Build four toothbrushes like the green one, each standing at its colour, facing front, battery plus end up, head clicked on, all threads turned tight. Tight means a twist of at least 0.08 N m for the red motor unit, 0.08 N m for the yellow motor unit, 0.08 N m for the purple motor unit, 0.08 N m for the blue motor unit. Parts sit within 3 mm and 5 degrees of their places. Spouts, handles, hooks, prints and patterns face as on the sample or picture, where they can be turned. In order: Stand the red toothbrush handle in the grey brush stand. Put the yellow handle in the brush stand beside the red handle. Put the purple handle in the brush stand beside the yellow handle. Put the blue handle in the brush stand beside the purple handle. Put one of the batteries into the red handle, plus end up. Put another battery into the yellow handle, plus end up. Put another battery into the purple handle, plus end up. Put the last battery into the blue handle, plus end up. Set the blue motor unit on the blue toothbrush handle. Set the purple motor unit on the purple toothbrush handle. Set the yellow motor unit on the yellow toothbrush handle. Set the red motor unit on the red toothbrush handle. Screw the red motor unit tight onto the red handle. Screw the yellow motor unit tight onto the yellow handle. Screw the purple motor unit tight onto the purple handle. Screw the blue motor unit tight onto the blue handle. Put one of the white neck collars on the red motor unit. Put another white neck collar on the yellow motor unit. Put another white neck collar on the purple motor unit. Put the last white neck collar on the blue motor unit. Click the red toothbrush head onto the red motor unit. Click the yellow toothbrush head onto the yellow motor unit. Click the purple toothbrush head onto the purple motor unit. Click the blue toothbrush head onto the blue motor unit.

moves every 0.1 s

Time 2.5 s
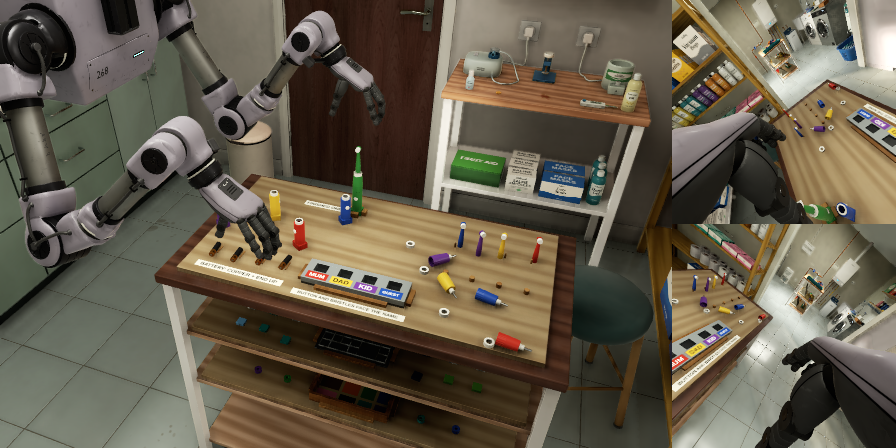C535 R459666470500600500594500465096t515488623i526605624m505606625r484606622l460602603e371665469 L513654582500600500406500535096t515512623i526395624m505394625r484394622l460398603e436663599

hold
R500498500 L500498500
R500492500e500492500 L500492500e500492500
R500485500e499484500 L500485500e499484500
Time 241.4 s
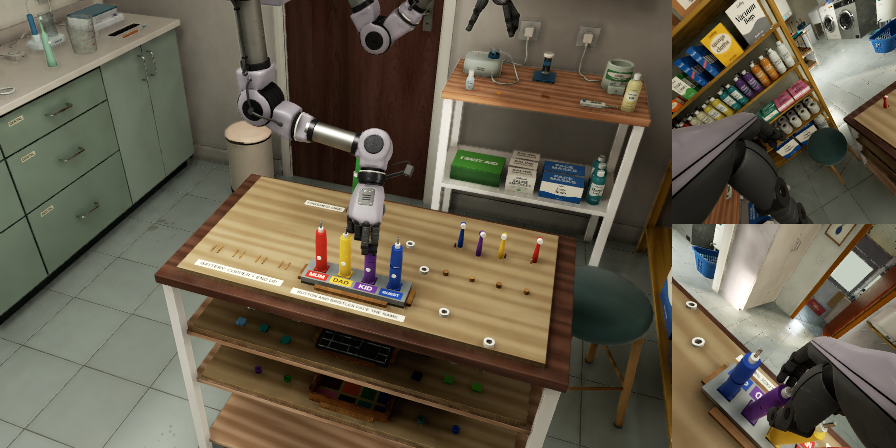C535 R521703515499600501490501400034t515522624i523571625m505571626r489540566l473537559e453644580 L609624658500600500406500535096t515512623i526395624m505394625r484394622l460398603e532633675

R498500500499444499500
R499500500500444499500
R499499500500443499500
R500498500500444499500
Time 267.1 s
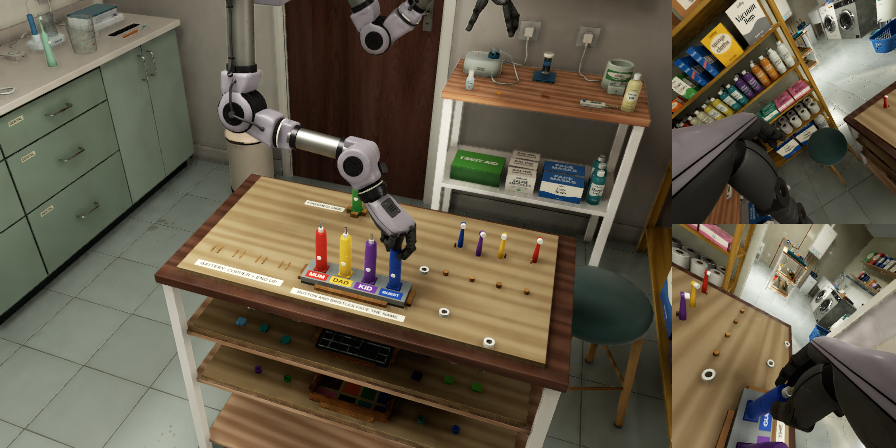C535 R535703510500600501572501430018t514530624i522563625m505563625r488542556l473539552e448643567 L609624658500600500406500535096t515512623i526395624m505394625r484394622l460398603e532633675

R502500501499551500500t504521493r500501499l500501499
R501499500499550500500
R501499500499546500500
R501499499500538501500
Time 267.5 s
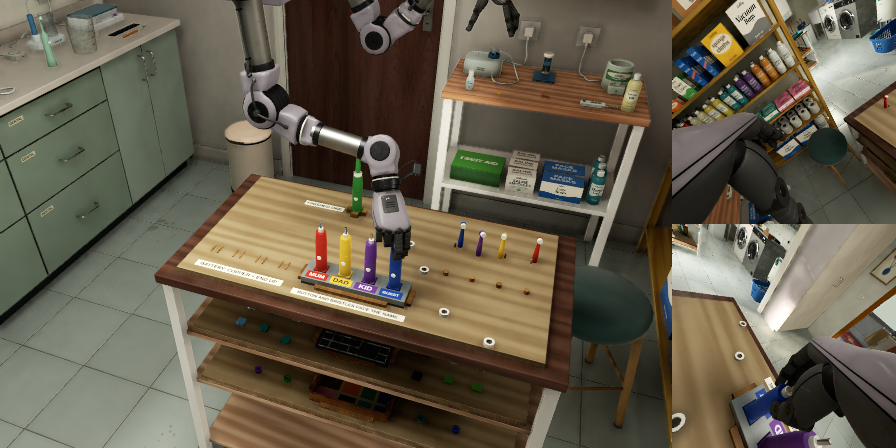C535 R535703510501600501511500401018t515530624i522563625m505563625r488543555l472540551e461644574 L609624658500600500406500535096t515512623i526395624m505394625r484394622l460398603e532633675

R501499500500531501500
R501499500500528500500
R501500500500527500500
R500500499500527501500
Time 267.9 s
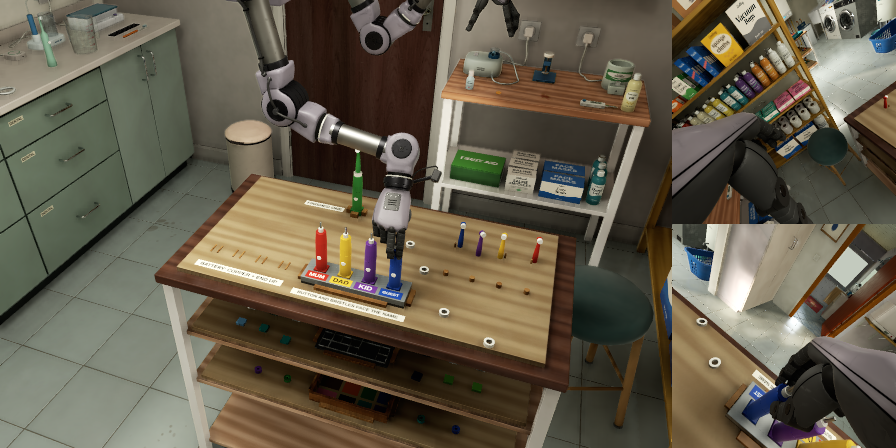C535 R535703510501600500470501405018t515530624i522563626m505563625r488543555l472540551e472642574 L609624658500600500406500535096t515512623i526395624m505394625r484394622l460398603e532633675

R501500500500527501500
R500500500500526500500
R500500500500527500500
R500500500501527500500
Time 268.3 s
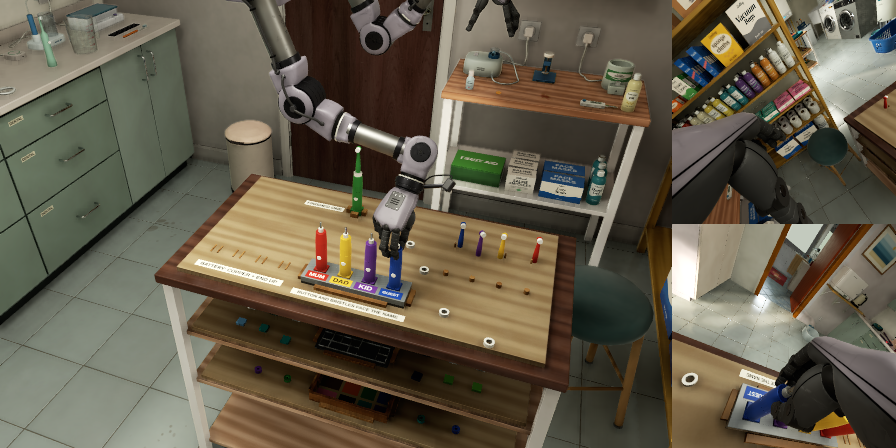C535 R535703510501600500436500423018t513530624i522563625m505563625r488543555l472540551e482638571 L609624658500600500406500535096t515512623i526395624m505394625r484394622l460398603e532633675

R501500500501527500500
R500500500500527501500
R500500500500523501500t507521493m500489496
R500500500501516500500
